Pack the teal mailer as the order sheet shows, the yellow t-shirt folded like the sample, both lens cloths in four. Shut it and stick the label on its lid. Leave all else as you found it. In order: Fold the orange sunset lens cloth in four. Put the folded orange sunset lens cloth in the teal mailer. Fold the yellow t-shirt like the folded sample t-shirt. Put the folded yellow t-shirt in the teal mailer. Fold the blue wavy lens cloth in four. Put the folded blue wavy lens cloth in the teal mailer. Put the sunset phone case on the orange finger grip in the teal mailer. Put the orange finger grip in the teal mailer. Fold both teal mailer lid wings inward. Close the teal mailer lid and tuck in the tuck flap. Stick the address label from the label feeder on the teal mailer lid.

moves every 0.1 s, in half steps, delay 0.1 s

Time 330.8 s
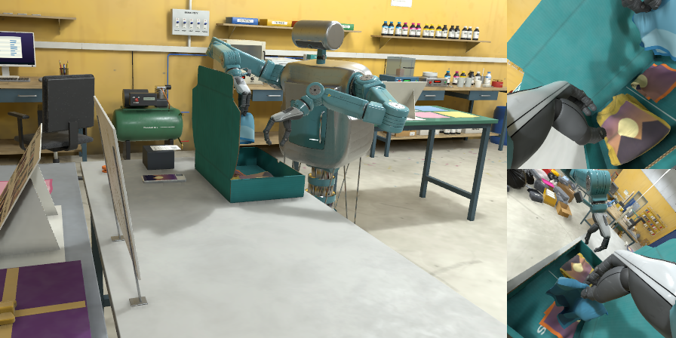C516 R490580743500600500542500409000t514537626i521553626m503550626e459526833 L522598694483598494593518533038t515480624i521427625m504427625e621568682

hold
hold
hold
hold
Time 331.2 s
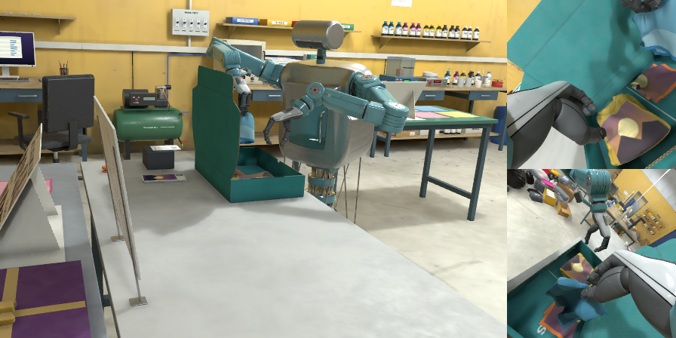C516 R490580743500600500542500409000t514537626i521553626m503550626e459526833 L521598694483598494593518533038t515480624i521427625m504427625e621568682

hold
R494508502501500502500
R488518505504502502500
R480526507505504503500
R477532509505504503500
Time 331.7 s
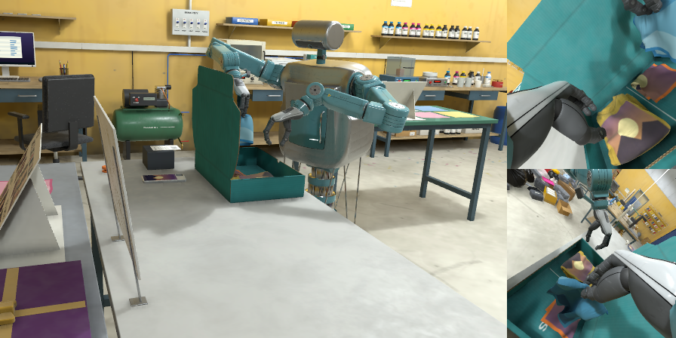C516 R488583743499600501541501409000t514537626i521553626m503550626e459526833 L522598694483598494593518533038t515480624i521427625m504427625e621568682

R475536511507504502500
R475538511508504504500
R476538512510502505500
R480538514510502505500
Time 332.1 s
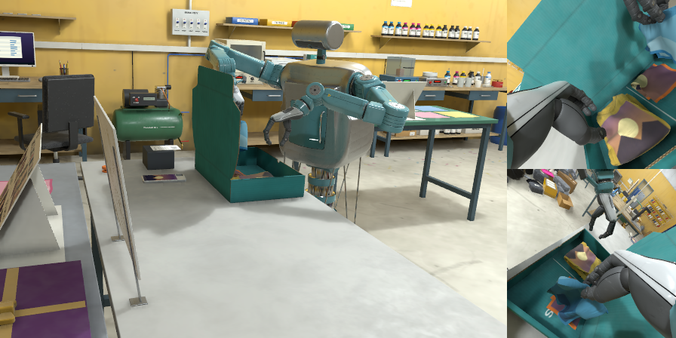C516 R483590746497600507539507408000t514537626i521553626m503550626e458529833 L521598694483598494593518533038t515480624i521427625m504427625e621568682

R483538517508502504500e498504501
R484536519508502504500
R486534520508502504500
R485538523510502505500
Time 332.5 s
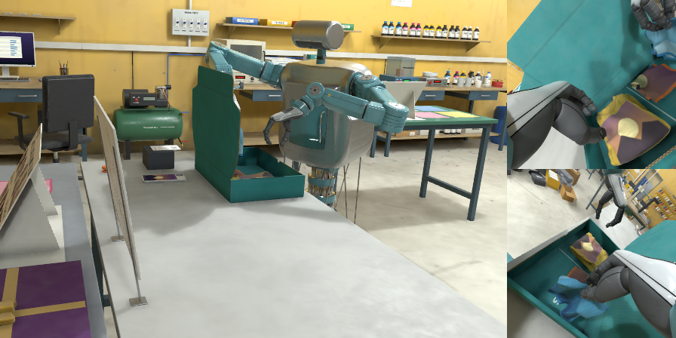C516 R479598750495599513537514408000t514537626i521553626m503550626e457530833 L522598694483598494593518533038t515480624i521427625m504427625e621568682

R485538523510502505500
R487536519510500505500
R490532513508500504500
R492528509508500504500
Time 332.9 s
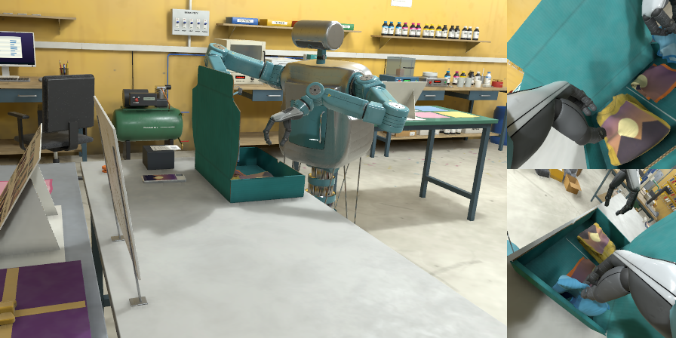C516 R477606755492598520536522409000t514537626i521553626m503550626e457532834 L522598695483598494593518533038t515480624i521427625m504427625e621568682

R495524504507500502500
R500522500505500503500e503498485
R500518497504500502500e504494483
R500514494504500502500e503500485
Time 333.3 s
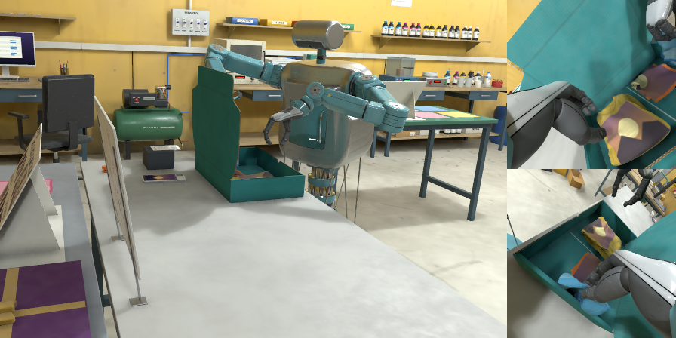C516 R476611756490596524536526410000t514537626i521553626m503550626e457534831 L521598694483598494593518533038t515480624i521427625m504427625e621568682

R502516490504500502500e502506480
R504516486504500502500e505502475
R509512479504500502500e507498468
R511514475504500502500e509504464
